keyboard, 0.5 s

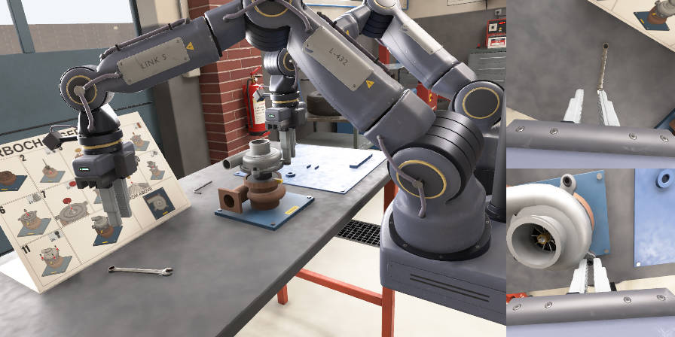R 65 258 864, 0 100 0, 66 0 75, 9. L -264 256 579, 0 100 1, 21 -1 98, 22. Base. Camera 394, -3 32 95, 100 10 0

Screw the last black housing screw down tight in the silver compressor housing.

R> d1 r1 w7 q54 z5
